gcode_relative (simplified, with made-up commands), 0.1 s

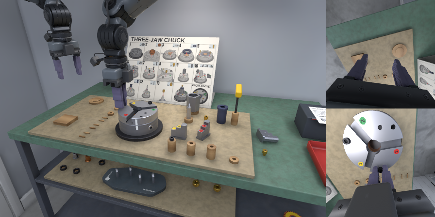R 247 64 103, 0 0 -100, -100 -3 0, 12. L 330 330 159, 0 0 -100, 91 -40 0, 62. Base. Camera -302 -285 382, 85 31 -43, 33 -94 -2

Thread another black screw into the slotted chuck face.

T1 G91 G1 X0.0 Y0.0 Z0.0 A0.0 B0.0 C-11.7 S0.0
